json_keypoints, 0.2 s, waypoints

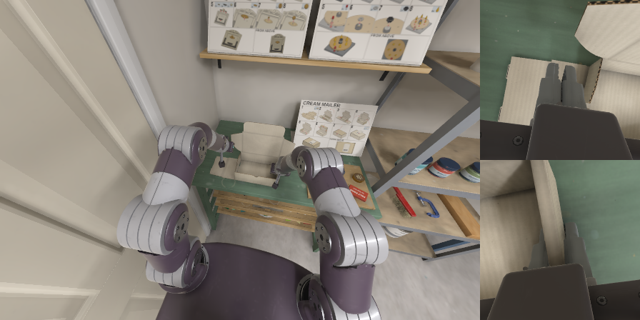R 592 -64 22, 50 1 -87, 0 -100 -1, 13. L 600 223 141, 65 4 -76, 2 -100 -4, 6. Base. Camera 19 18 737, 64 15 -75, 23 -97 0
{"right": {"points": [532.5, -65.6, 126.1, 592.0, -47.9, 22.1, 592.1, -80.9, 21.8]}, "left": {"points": [521.7, 218.0, 232.4, 599.9, 210.1, 140.8, 599.5, 235.6, 141.8]}, "base": [0.0, 0.0, 0.000]}

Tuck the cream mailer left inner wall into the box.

{"right": {"points": [537.9, -92.5, 126.1, 597.7, -78.5, 22.1, 597.7, -105.0, 21.9]}, "left": {"points": [536.6, 246.2, 259.4, 589.7, 241.8, 151.5, 589.3, 261.7, 152.2]}}
